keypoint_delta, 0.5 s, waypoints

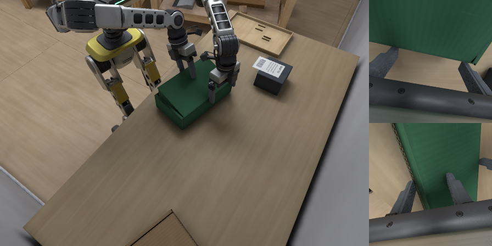R 12 693 679, 25 93 -27, 64 -36 -68, 56. L 146 719 607, 5 100 -5, 73 0 69, 110. Base. Camera 1696, 0 84 54, 100 0 0

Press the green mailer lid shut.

R514503486466497534467529535 L500501500
